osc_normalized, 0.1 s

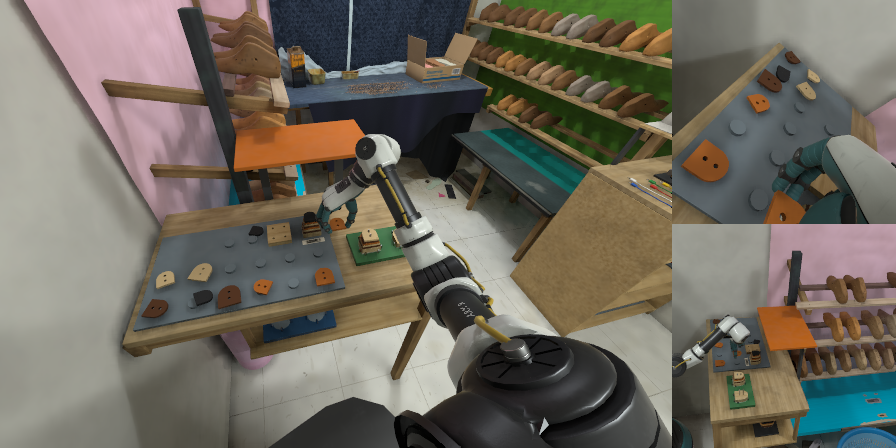R 496 -319 129, 1 0 -100, 30 95 0, 36, tips 15 22 124, 24 72 125, 6 73 125, -10 42 56, -22 42 51. Base. Head -31 44. Camera 62 -48 624, 62 -38 -69, -52 -85 0

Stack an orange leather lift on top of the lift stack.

[-0.047, -0.123, 0.003, 0.000, 0.000, -0.006, 0.57, 0.000, 0.000, 0.000, 0.000, 0.000, 0.000, 0.000, 0.000, 0.000, 0.000, 0.000, 0.000, 0.000, 0.000, 0.000, 0.000, 0.000, 0.000, 0.000, 0.000]
